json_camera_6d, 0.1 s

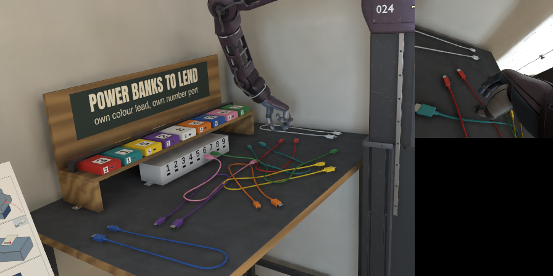R 234 -36 1462, 9 95 29, 99 -10 2, 22, tips 12 22 104, 20 57 105, 5 57 105, -8 34 55, -18 32 50. Base. Camera 1322, -9 -95 -29
{"arm": {"position": [0.234, -0.036, 1.462], "rotation": [-0.053, -0.283, 0.958, 0.994, -0.105, 0.024], "gripper": 0.022, "thumb": [0.012, 0.022, 0.104], "index": [0.020, 0.057, 0.105], "middle": [0.005, 0.057, 0.105], "ring": [-0.008, 0.034, 0.055], "little": [-0.018, 0.032, 0.050]}, "base": [0.000, 0.000, 0.000]}

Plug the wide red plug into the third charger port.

{"arm": {"position": [0.268, -0.045, 1.485], "rotation": [0.104, -0.295, 0.950, 0.991, -0.052, -0.124], "gripper": 0.022, "thumb": [0.012, 0.021, 0.104], "index": [0.020, 0.057, 0.105], "middle": [0.005, 0.057, 0.105], "ring": [-0.009, 0.034, 0.054], "little": [-0.018, 0.032, 0.051]}, "base": [0.000, 0.000, 0.000]}
